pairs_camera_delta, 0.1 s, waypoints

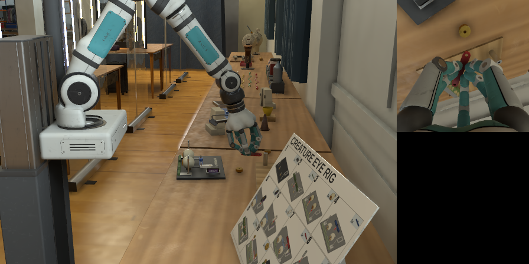R 171 60 1502, 30 90 33, 93 -35 8, 10, tips 0 -15 146, 15 -1 145, 6 8 143, -5 13 145, -14 -8 146. Base. Camera 551, 0 -96 -26

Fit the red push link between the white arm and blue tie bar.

position x=-87 y=-10 z=+22 rotation rx=+7.3 ry=+21.7 rz=+12.2 grip=-10 thumb thumb_x=+0 thumb_y=+5 thumb_z=-3 index index_x=-8 index_y=-2 index_z=-4 middle middle_x=-2 middle_y=-2 middle_z=-1 ring ring_x=+2 ring_y=-9 ring_z=-5 little little_x=+8 little_y=+6 little_z=-5 | base forward=+0 left=+0 turn_left=+0.0
